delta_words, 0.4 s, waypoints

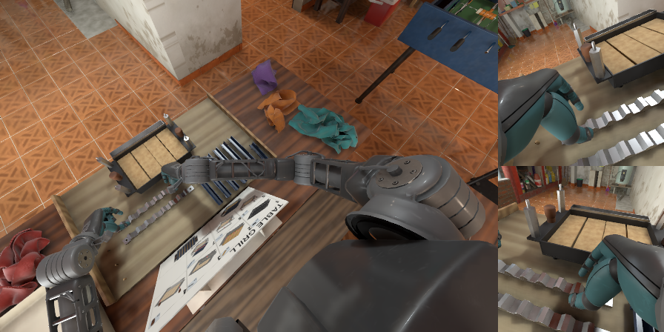R -305 669 191, -36 87 -33, -68 0 74, 20, tips 15 22 124, 15 72 126, 6 44 74, -10 40 66. L -443 654 66, 18 97 18, 68 1 -73, 20, tips 15 -22 124, 16 -71 125, 6 -43 74, -10 -40 67. Base. Head -50 68. Camera 1558, 0 93 37, 100 0 0

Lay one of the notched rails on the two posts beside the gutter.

R left 4 down 23 away 1 open 1t500500500i500500500m500500500r500500500 L right 3 down 40 away 4 close 1t500500500i500500500m500500500r500500500 B500500500
